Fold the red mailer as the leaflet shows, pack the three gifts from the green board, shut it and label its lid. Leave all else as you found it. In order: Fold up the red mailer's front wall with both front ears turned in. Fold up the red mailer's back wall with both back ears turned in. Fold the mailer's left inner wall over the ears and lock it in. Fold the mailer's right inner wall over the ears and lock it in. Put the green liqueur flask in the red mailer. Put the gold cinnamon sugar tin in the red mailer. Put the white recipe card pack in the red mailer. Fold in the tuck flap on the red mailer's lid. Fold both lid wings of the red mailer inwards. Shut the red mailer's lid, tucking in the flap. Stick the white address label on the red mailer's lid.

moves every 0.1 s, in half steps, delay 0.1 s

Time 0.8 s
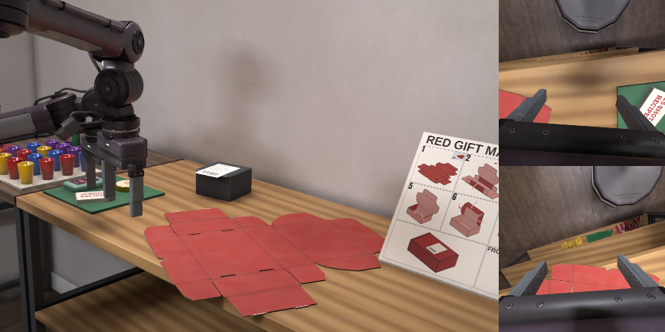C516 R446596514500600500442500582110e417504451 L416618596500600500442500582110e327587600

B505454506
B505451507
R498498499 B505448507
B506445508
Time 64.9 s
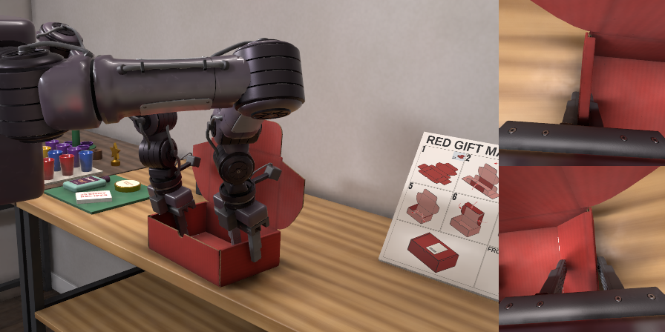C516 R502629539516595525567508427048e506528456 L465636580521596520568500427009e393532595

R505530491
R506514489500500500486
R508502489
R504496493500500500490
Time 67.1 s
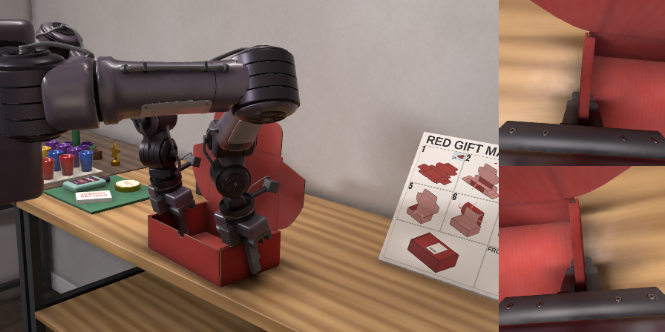C516 R505636535522596520568499426009e505531460 L465636580521596520568500427009e393532595

hold
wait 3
R494510503502500501513 L496510498500500500513
hold
hold
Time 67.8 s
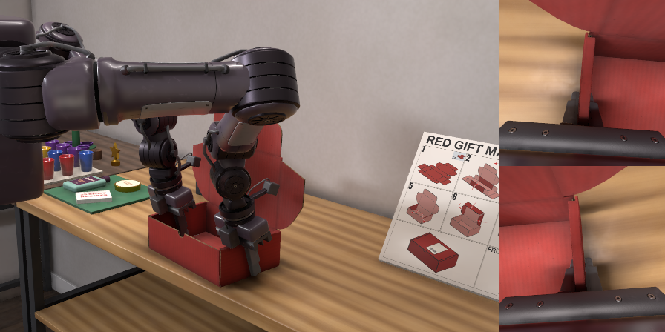C516 R505636535522596519568500426009e505532460 L465636580521596520568500427009e393532595

hold
hold
hold
R497486501 L497486496
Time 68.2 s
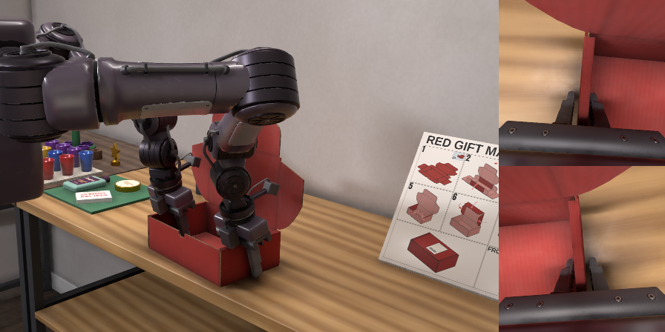C516 R505637536521596519568500426022e505532460 L465636580521596520568500427021e393532595

R496444498 L497444496
R497408496501500498500 L497410496501498498500
R492398493e498446483 L493398492
R492420493500500500485 L492420493500500500486
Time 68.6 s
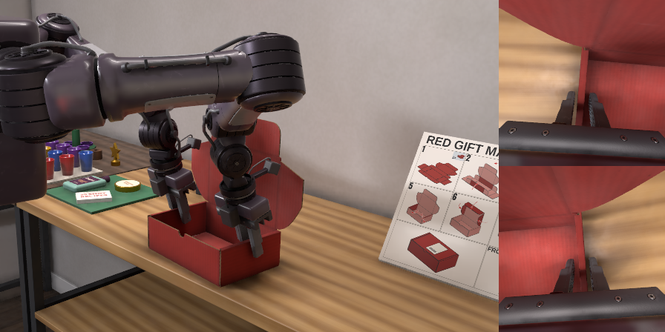C516 R505623535521596520568500427022e506526457 L465623579521596520568500427022e391527596

R496458498 L497458496
R500496500500500500478 L500496500500500500478
R501514503 L502514501
R500524500 L498524499
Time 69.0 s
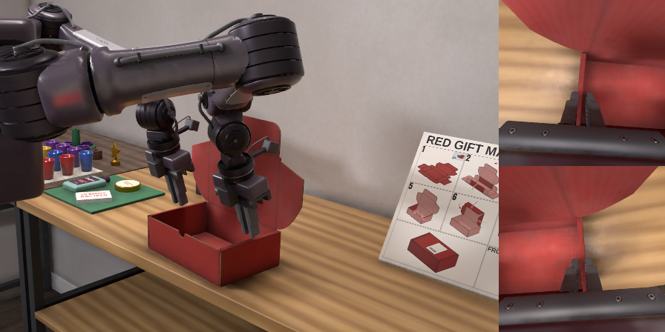C516 R504616535521596520568500427003e505521454 L464616579522596520568500427005e388521596

R496526498 L496526498
R497522496 L496522500
R498522495497500501500
R498502495 L496504500
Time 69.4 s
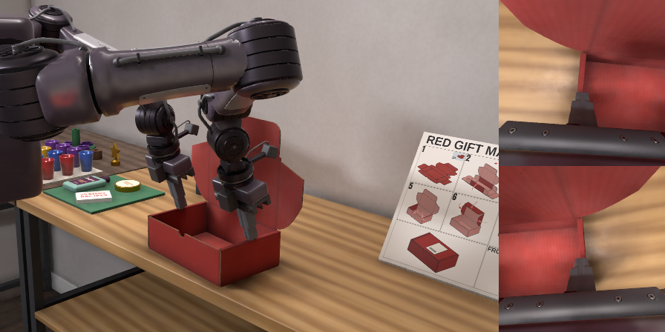C516 R504618536522595521568501427000e505522455 L465618578523595520568499427000e389523596

R498472495 L496472500e500478496
R497456496 L496456498e495472497
R495466497 L494466494
L493490496
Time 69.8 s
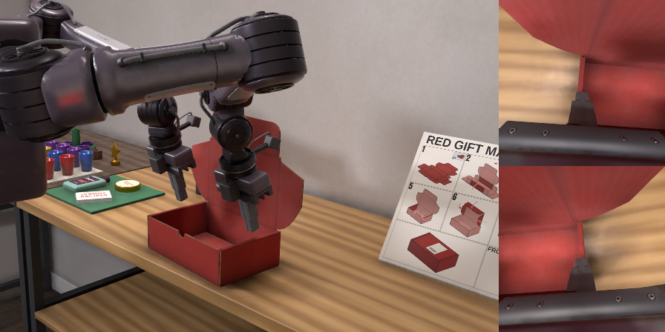C516 R505612535521596520568500427000e505520454 L465612579522596520568500427000e388519596

hold
R500502500
hold
hold
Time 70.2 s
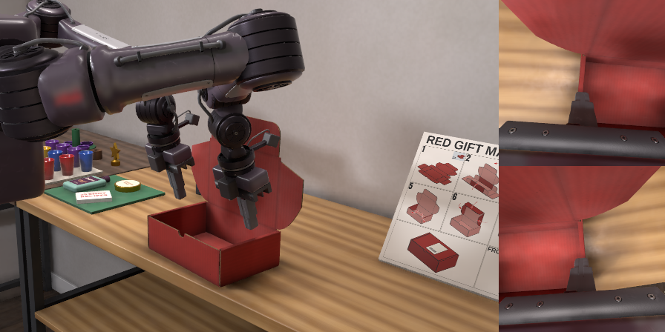C516 R504612535521596520568500427000e505519454 L464612579522596520568500427000e388519596

R498500495 L496498498
L496498500
hold
hold
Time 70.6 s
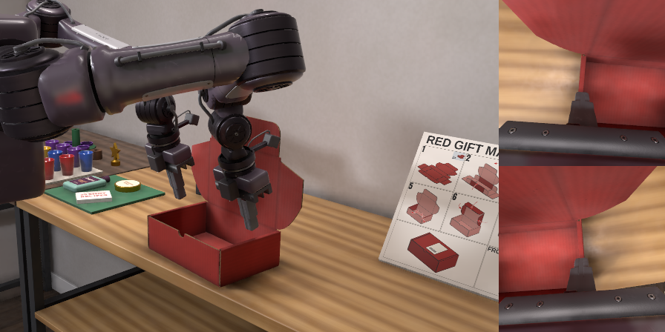C516 R504612535521596520568500427000e505519454 L464612579522596520568500427000e388519596

hold
R521480466500500500510 L468480517500500500524
R545456431501502503522 L435462535500500500540
R557438417500514512500 L418452546500500500540
R559432425500528525525e493482425 L414454558500500500540
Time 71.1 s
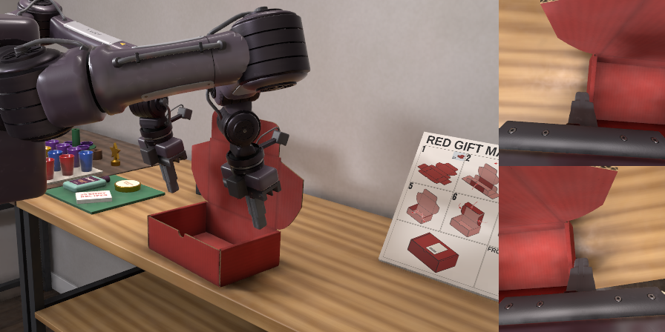C516 R508610530521596520568500427000e506518444 L460609582521596520568500427000e379517599

R551436462501546544500 L416464575500500500540
R539444499501562557510 L418478592499500502540
R530448521500568564500e498482545 L424488602499498502540e406512497
R524448527501568564500e495470552 L427492604500498500539e416514491
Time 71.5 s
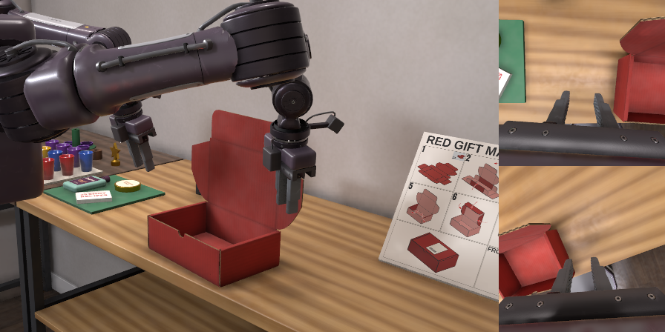C516 R521594518497598518537518409027e505516435 L439600599522596520568500426045e354518601

R524442527502568563500e495478552 L427490604e427520488
R525442525502568563504e497496551 L425490600502500501519e439520487
R527440526502568563500e500506546 L428490599
R529442527502568563500e502514538 L429490600502500501510
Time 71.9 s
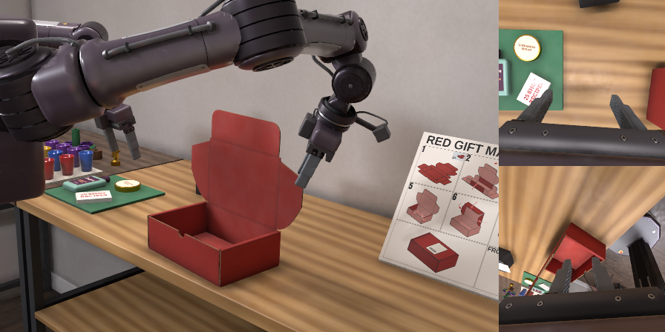C516 R527582525463588530476522406031e504511444 L423598622521596520568500427093e336522598

R529448527502562558500e505522523 L429492600
R527456522503552549500e507524508 L429492600500500500507
R515474510503530529500 L433490593
R502490501501510510500 L441490579
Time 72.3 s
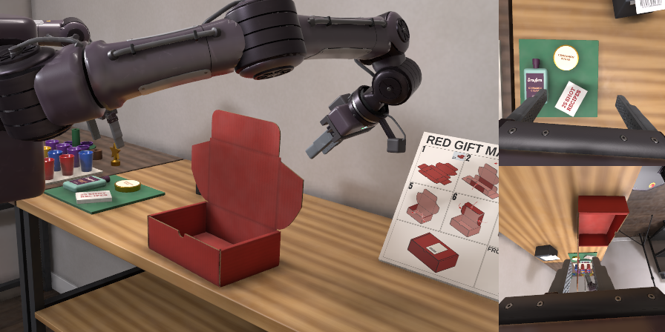C516 R534571531448567553430502429031e505515448 L408597645521596519568499427110e328525596

L466494545
hold
L501496498
hold
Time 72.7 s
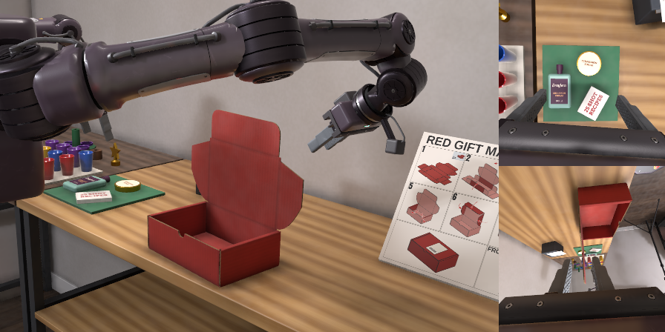C516 R534569532447564555427499432031e505516447 L400596657522596519568499427110e328525596

hold
hold
R496498495 L498498495
R494498494
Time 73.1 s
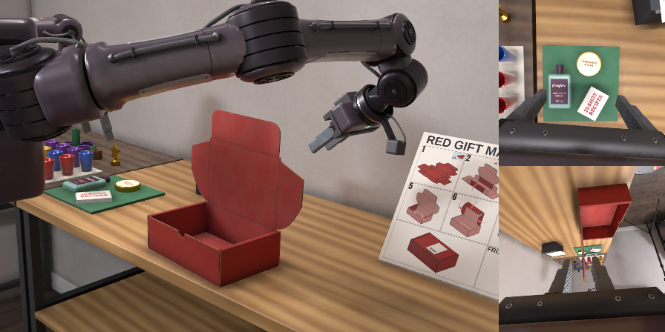C516 R534570531447564555427499432031e505516447 L400596657521596520568500427110e328525596

L500496496
hold
hold
hold
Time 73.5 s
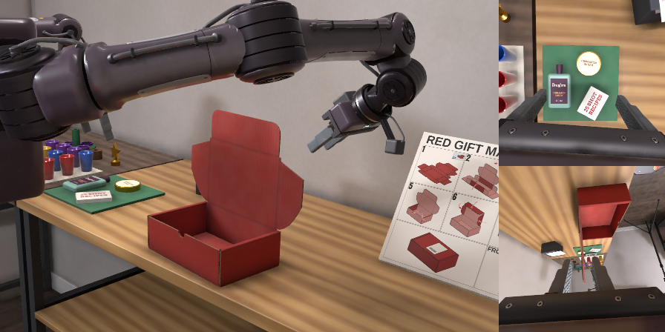C516 R534569531447564555427499432031e505516447 L400596656521596520568500427110e328525595

L484526509500498500494
L468556521499494502486
L457576529499492502500
L456580531500492500480
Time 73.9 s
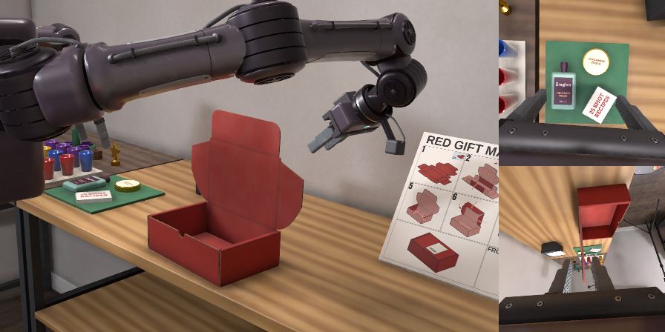C516 R534569531447564555427499432031e505516447 L396604660520596520570500429104e328527596

L457574529500492500500
L464560524500494500500
L480534512
L492508502502498501500
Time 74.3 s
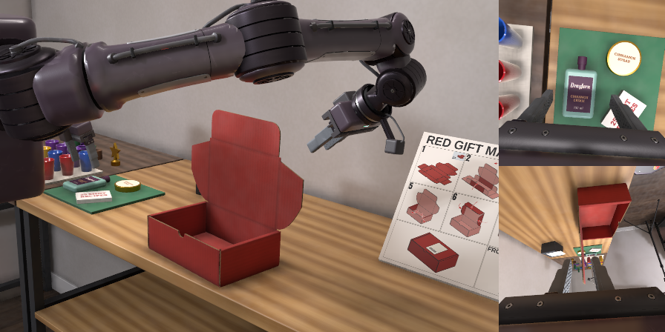C516 R534569531447565555427499432031e505516447 L387619666519596520574499433090e329530596

hold
L500496496
L500504496
L500536496500502500500
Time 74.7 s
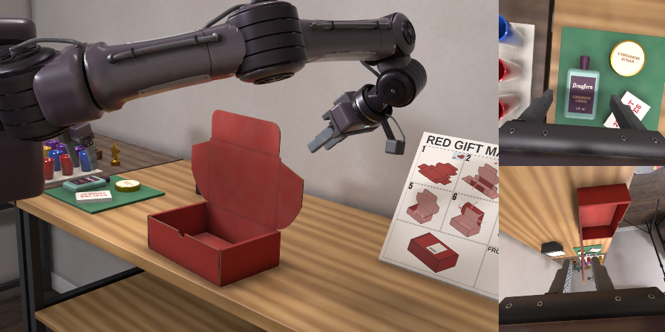C516 R534569531447564555427499432031e505516447 L387620666519596521574500433090e329530596

L498568495
L497568496
L499548497
L500522496
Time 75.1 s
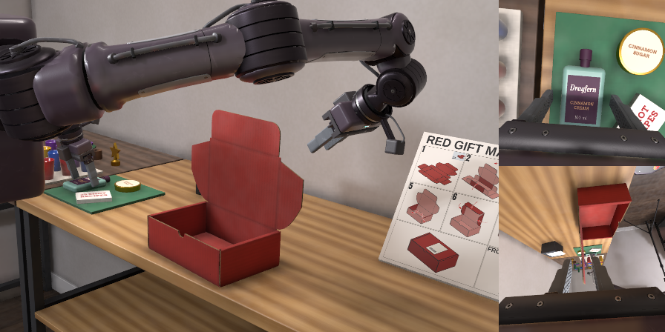C516 R534570531447564555427499432031e505516447 L387633666519596520574500432090e332533598

L500504496
hold
L499496497500500500497
hold
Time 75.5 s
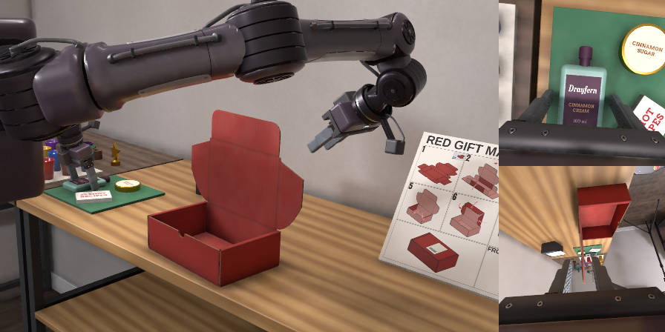C516 R534569531447564555427499432031e505516447 L387635666519596520574500432090e333534598

L499498497
hold
L499498497500500500497
hold
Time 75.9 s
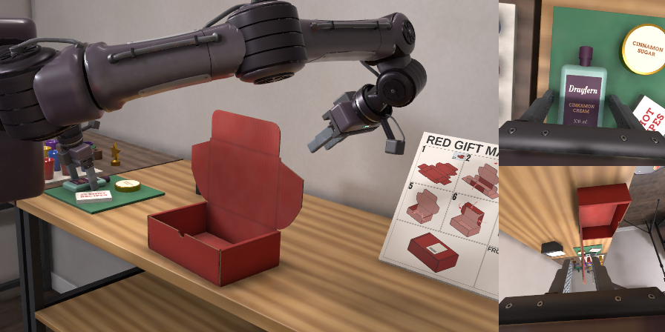C516 R534569531447564555427499432031e505516447 L387635666519596520574500432084e333534598

L499496497500500500497
hold
L499498497502500501497
hold
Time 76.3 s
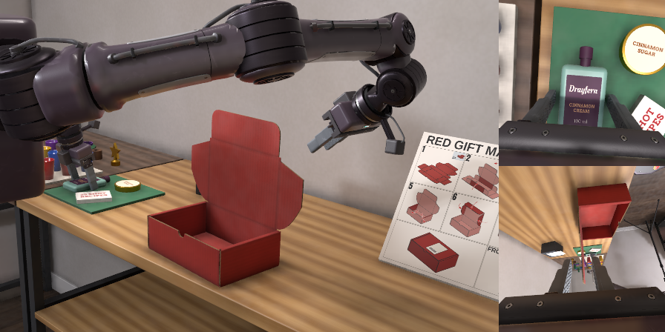C516 R534569531447564555427499432031e505516447 L387635666519596520574500432078e333534598

L499498497500500500497
L499496497
L499496497500500500497
hold
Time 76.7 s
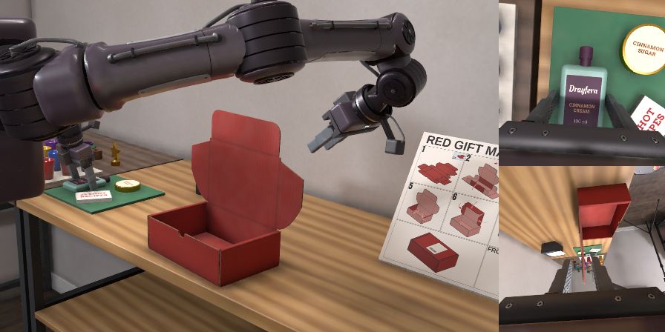C516 R534569531447564555427499432031e505516447 L387635666518596520574500432072e333534598

L499498497500500500497
hold
L499498497500500500497
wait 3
L499452497
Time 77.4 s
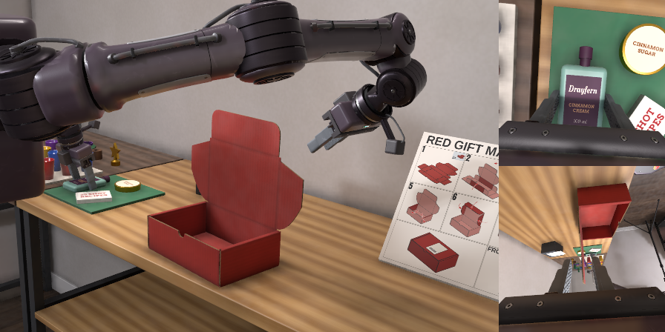C516 R534569531447564555427499432031e505516447 L387635666518596520574500432068e333534598

L501406494
L515386476
L529394454
L553430428500502500500
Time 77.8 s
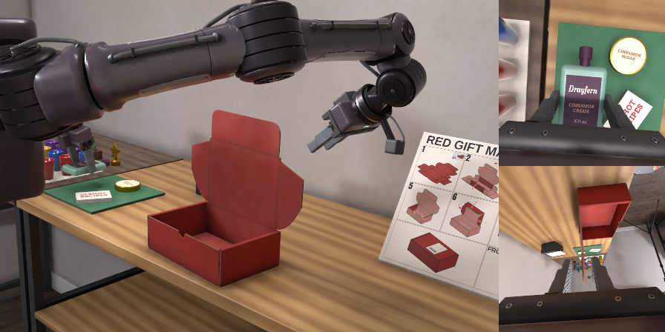C516 R534569531447564555427499432031e505516447 L388619664518596520574500432068e328531596

R499500497 L570468406
L575488395
L576494394500502500500
L575496393e534484514
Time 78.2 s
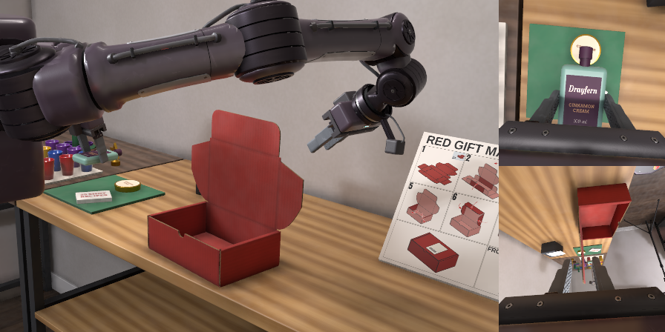C516 R534569531447564555427499432031e505516447 L402610646518596520573500432068e326530595

L575496393e547480519
L575494395e559478521
L574496394500502500500
L575498395
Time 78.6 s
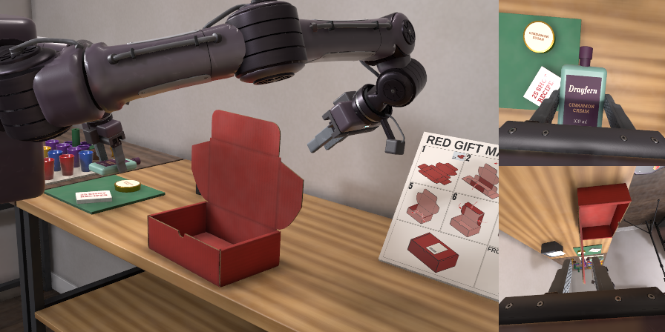C516 R534569531447564555427499432031e505516447 L419610623519596520573500431068e334527598

L576500398498502499500
L581498401
L584500405500502500500e618482505
L587502406500504500500e626482494
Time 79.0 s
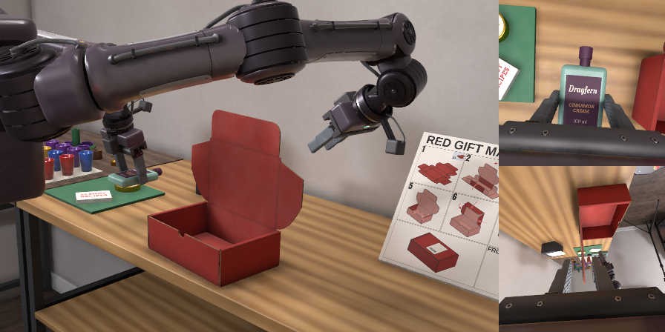C516 R534569531447564555427499432031e505516447 L436610600519596520572500430068e353523602

L591502408
L591502408
L588502409500504500500
L588502409
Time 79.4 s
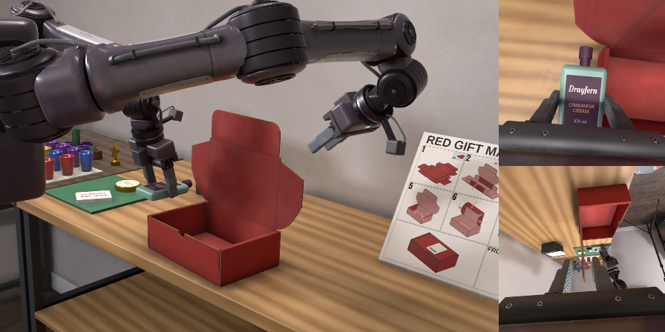C516 R534570531447564555427499432031e505516447 L456611580519596519570501429068e381521599

L587504411e609504443
L581504419499502497500e594504440
L569502428499504497500
L539500458
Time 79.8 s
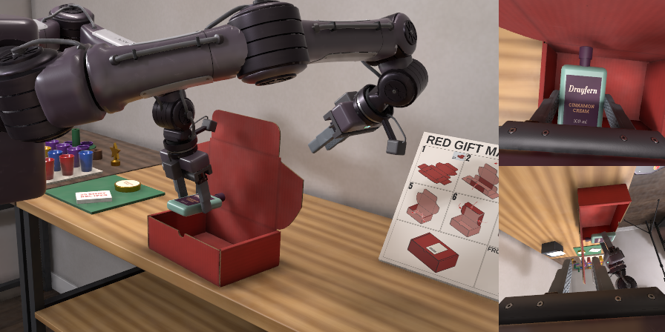C516 R535570531447564555427499432031e505516446 L476612561519596519569500428068e405522587

hold
L496496503
hold
L496504500
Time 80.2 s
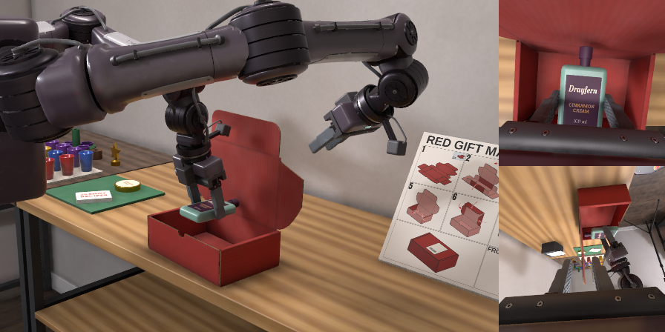C516 R534569531447564555427499432031e505516446 L482612555520596518568500427068e410522582

L495540502
L492578502
L494590503
L496582503
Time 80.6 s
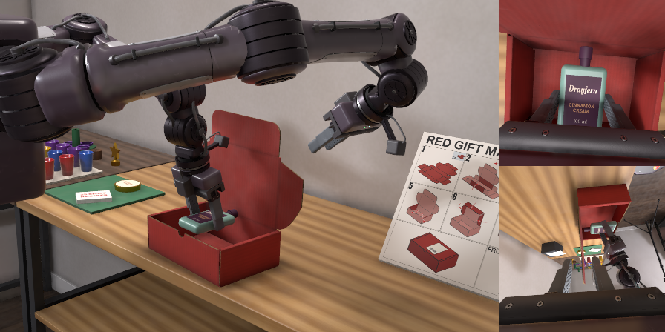C516 R534570531447564556427499432031e505516447 L481621556520596518568500427068e411527582

L496558500
L496532498501500498512
L498512499
L496502498500500500500
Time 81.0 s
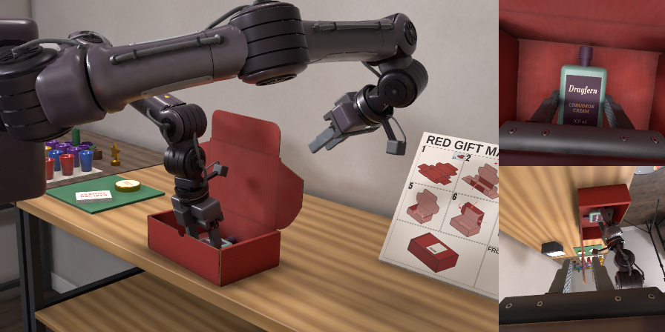C516 R534570531447564555427499432031e505516446 L481635556520596519568500427068e412535581

hold
hold
hold
hold
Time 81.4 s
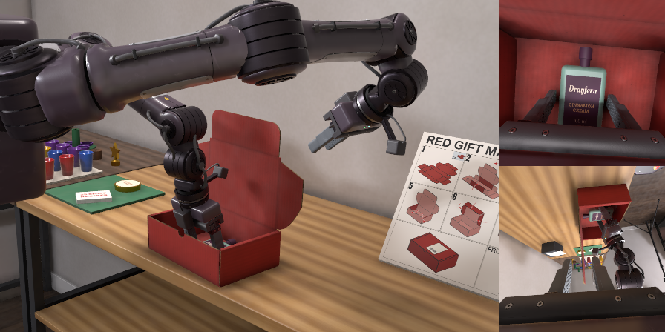C516 R534569531447564555427499432031e505516446 L481636556520596519568500427080e413536581

hold
hold
hold
L494500503
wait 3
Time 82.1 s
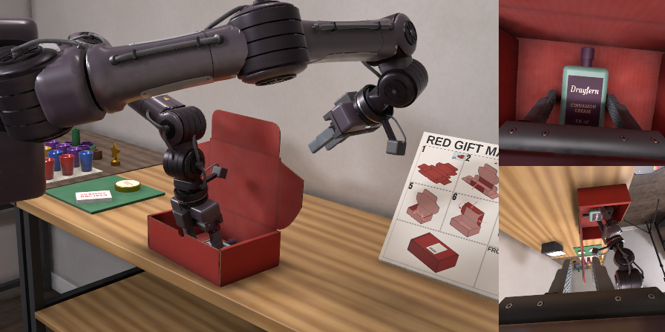C516 R534570531447564555427499432031e505516447 L481636556520596519568500427080e412536582

L499454497
L502408496e496450503
L495386504500502500500e486436508
L480390516500504500500e473440517
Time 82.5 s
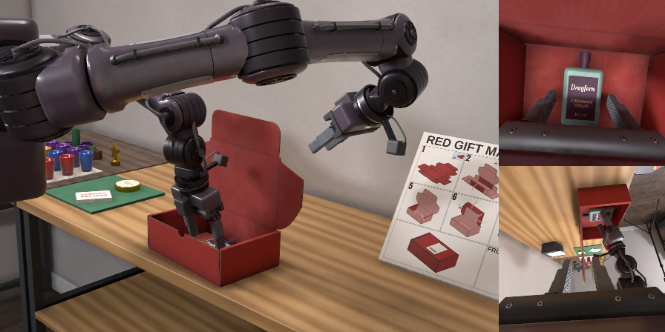C516 R535570531447564555427499432031e505516446 L481629556520596519568500427080e411530582

L449428547500512500500e439456542
L420472575500520500500e405480562
L409494587499522502500
L406496588499522502500
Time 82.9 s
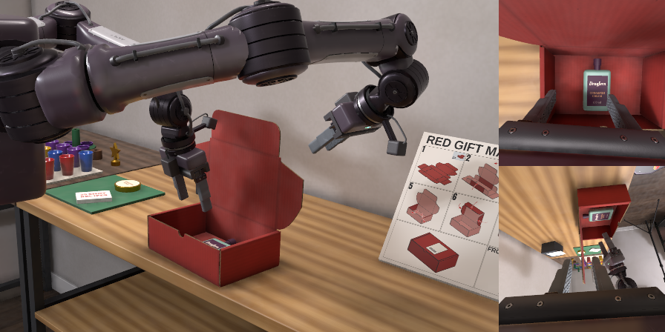C516 R535570531447564556427499432031e505516447 L471610565522596517561500421080e397520592

L407496586500522500500
L408496584500522500500
L410496585500522500500e375506516
L413496589500522500503e382508504
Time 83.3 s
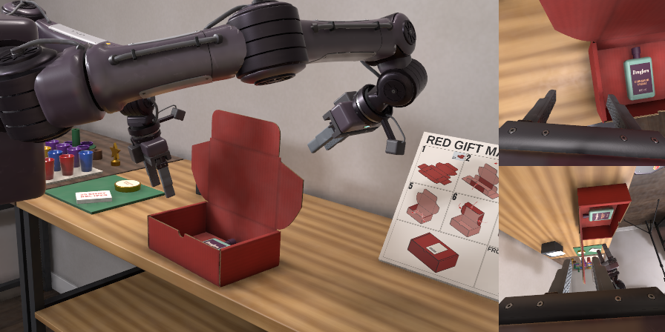C516 R534569531447564555427499432031e505516447 L451610585524596513547500412080e368521601

L421496596500522500500e395514495
L429498605500520500506e416518491
L444500611502518501500e446512491
L456500615502518501511e473508495
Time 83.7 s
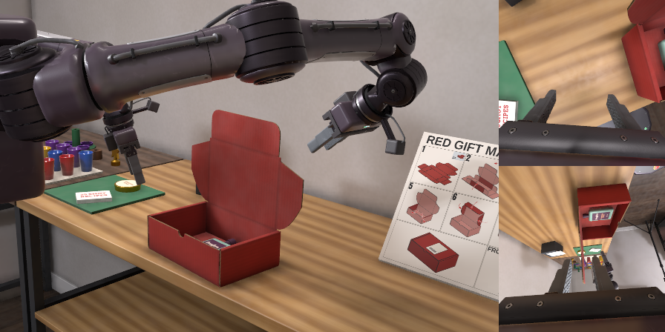C516 R534569531447564555427499432031e505516447 L434609606526596508532499405080e344524601

L465498618500516500500e494502499
L467498619500516500504
L467498619502516501500
L467500619502514501504
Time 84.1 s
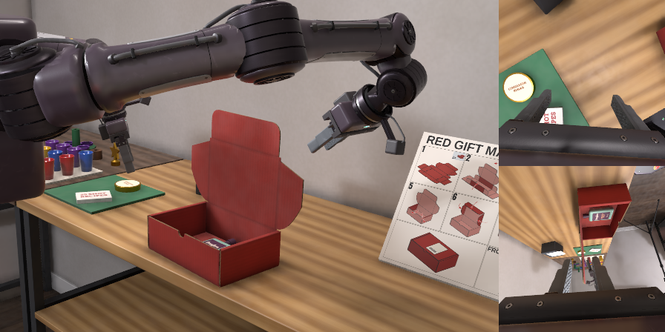C516 R534570531447564555427499432031e505516447 L426609633527596505519499402095e340525600

L468502617502514501500
L469508611502514501500
L476536585502512501500
L483560552
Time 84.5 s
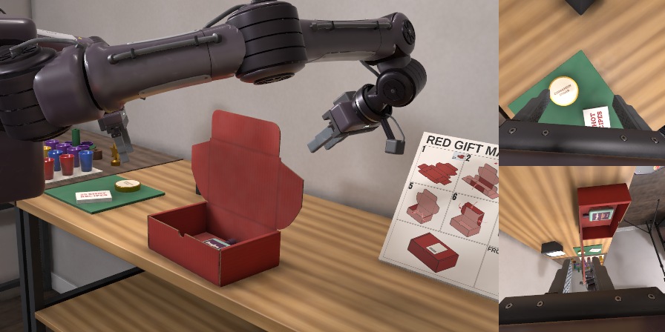C516 R534569531447564555427499432031e505516447 L419611659527596501508499400099e351525602

L490544522503502499500
L495514504503500499503
hold
L498498495500500500500
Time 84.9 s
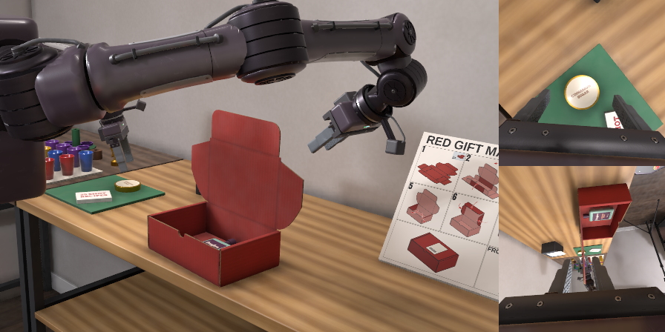C516 R534570531447564555427499432031e505516446 L417619666527596501505500400099e358529603

hold
hold
hold
hold
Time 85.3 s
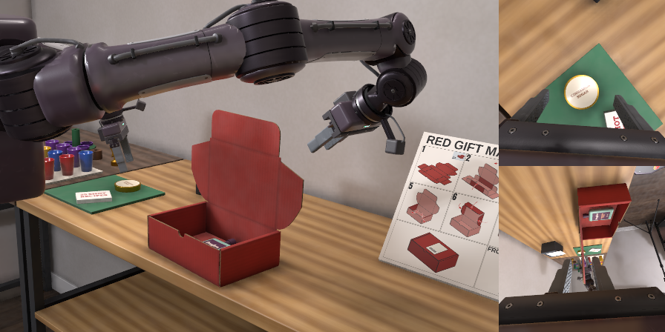C516 R534569531447564555427499432031e505516447 L417620666527596501505500400102e358529603

L497496496
hold
hold
hold
L501498494
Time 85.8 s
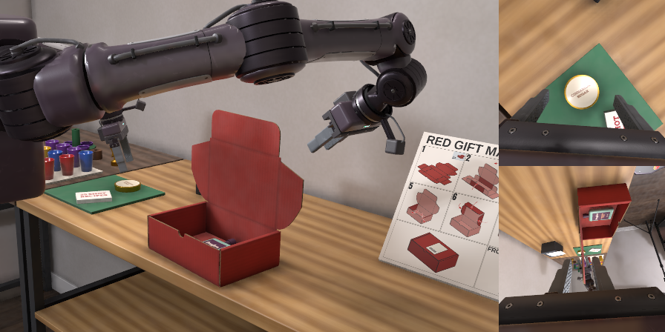C516 R534569531447564555427499432031e505516446 L417619666527596501505500400102e358529603

hold
hold
hold
L496536495
L494572494
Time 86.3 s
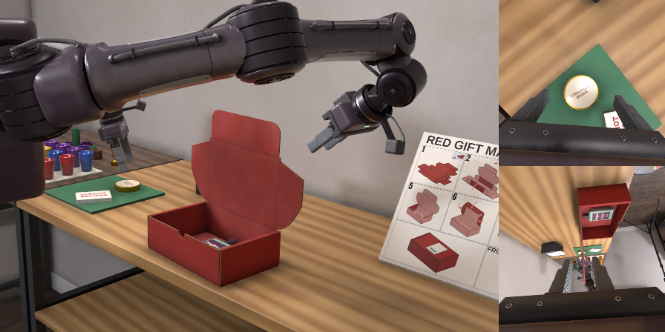C516 R534569531447564555427499432031e505516447 L417619666527596501505500400102e358529603

L496572495
L499548497
L498522495
L498504495
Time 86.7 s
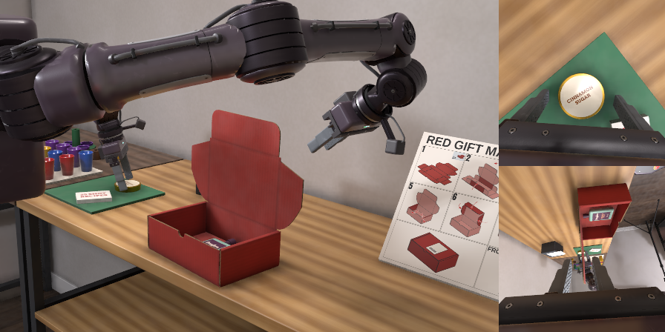C516 R534570531447564555427499432031e505516447 L416634666527596501505499400102e361536603

hold
L499496497500500500497
hold
hold
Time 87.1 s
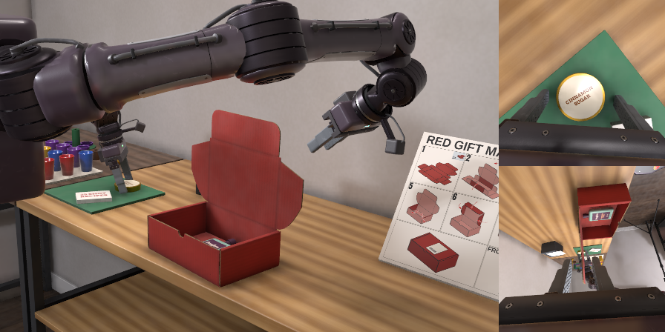C516 R534569531447564555427499432031e505516446 L416634665527596501505500400102e361537603

L497498496
L497498496500500500497
hold
L498498495500500500497
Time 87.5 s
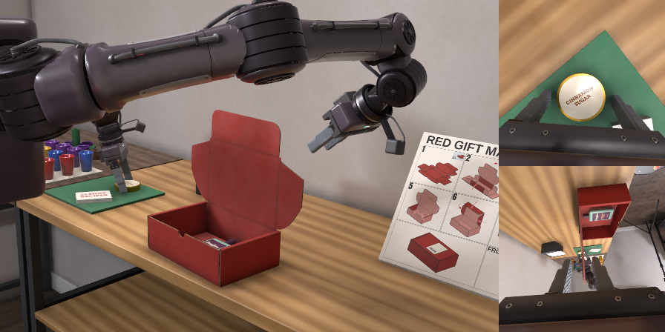C516 R534569531447564555427499432031e505516447 L416634665527596501505499400096e361537603

hold
L499496497502500501497
hold
L499498497501500498497
